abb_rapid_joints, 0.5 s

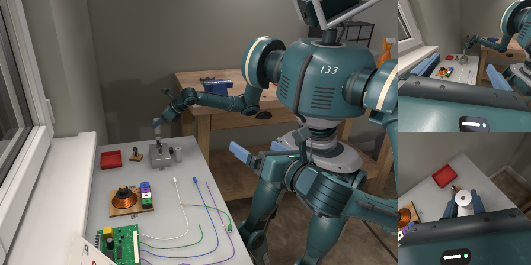R joints -31 23 42 125 11 -70 -142, 281 -586 162, 43 -60 -68, -81 -58 0, 30. L joints 43 31 -25 92 127 -83 107, 445 80 402, -25 -97 -8, -94 26 -23, 110. Torso joints 434. Base. Camera 942 442 757, -59 -66 -47, -75 66 0
T_ROB_R: MoveAbsJ [-31.0,23.5,41.9,124.7,10.9,-70.3,-142.3], vmax, fine, tool0;
T_ROB_R: g_MoveTo 29.6;
T_ROB_L: MoveAbsJ [43.3,31.3,-24.7,91.8,126.9,-82.8,106.8], vmax, fine, tool0;
T_ROB_L: g_MoveTo 110.0;
Set_torso [433.6];
Set_base [0.0,0.0,0.0];

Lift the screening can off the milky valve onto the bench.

T_ROB_R: MoveAbsJ [-40.8,11.5,44.3,133.5,7.8,-65.6,-141.9], vmax, fine, tool0;
T_ROB_R: g_MoveTo 19.8;
T_ROB_L: MoveAbsJ [43.3,31.2,-24.7,91.8,126.9,-82.8,106.9], vmax, fine, tool0;
Set_base [-0.2,0.1,0.0];
